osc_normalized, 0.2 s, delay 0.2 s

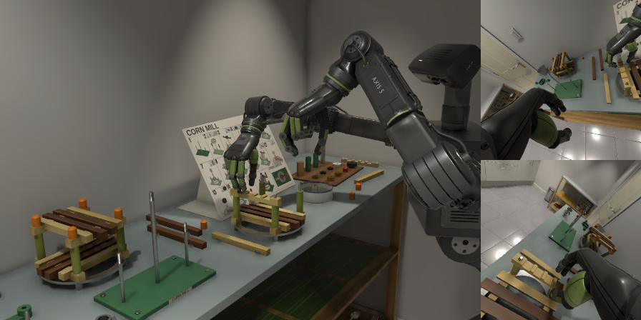R 554 41 145, -4 3 -100, 43 90 1, 32, tips 15 22 124, 23 70 125, 6 70 125, -10 41 61, -22 40 54. L 386 289 308, -1 1 -100, -100 -9 1, 33, tips 15 -23 125, 24 -71 125, 6 -71 125, -10 -40 66, -22 -39 59. Base. Camera 361 1259 545, 16 -95 -26, -99 -16 -2

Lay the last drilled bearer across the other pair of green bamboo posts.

[-0.013, -0.332, 0.053, 0.000, 0.000, -0.352, 0.32, 0.000, 0.000, 0.000, 0.000, 0.000, 0.000, 0.000, 0.000, 0.000, 0.000, -0.002, 0.006, -0.002, 0.000, 0.011, 0.000, -0.003, 0.001, 0.000, 0.000, 0.000, 0.31, 0.000, 0.000, 0.000, 0.000, 0.000, 0.000, 0.000, 0.000, 0.000, 0.000, 0.000, 0.000, 0.000, 0.000, 0.000, 0.000, 0.000, 0.000]
